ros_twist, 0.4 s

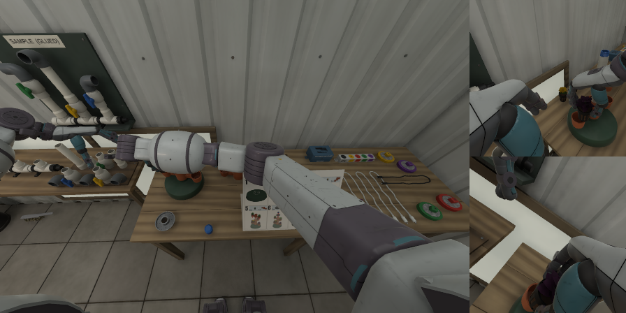R 630 352 181, -1 -1 -100, 100 -1 -1, 44, tips 21 26 153, 30 90 154, 6 90 154. L 614 539 282, -21 -37 -90, -87 50 0, 119, tips 22 14 152, 30 -130 154, 6 -130 154. Base. Camera 133 -3 786, 66 -2 -75, -4 -100 0

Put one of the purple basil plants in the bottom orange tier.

right_twist: {linear: {x: 0.031, y: 0.001, z: -0.004}, angular: {x: 0.00, y: 0.00, z: 0.00}}
right_gripper: {position: 0.029}
right_thumb: {thumb_x: 0.000, thumb_y: 0.000, thumb_z: 0.000}
right_index: {index_x: 0.000, index_y: 0.000, index_z: 0.000}
right_middle: {middle_x: 0.000, middle_y: 0.000, middle_z: 0.000}
left_twist: {linear: {x: 0.000, y: 0.000, z: 0.000}, angular: {x: 0.00, y: 0.00, z: 0.00}}
left_gripper: {position: 0.119}
left_thumb: {thumb_x: 0.000, thumb_y: 0.000, thumb_z: 0.000}
left_index: {index_x: 0.000, index_y: 0.000, index_z: 0.000}
left_middle: {middle_x: 0.000, middle_y: 0.000, middle_z: 0.000}
cmd_vel: {linear: {x: 0.000, y: 0.000}, angular: {z: 0.000}}
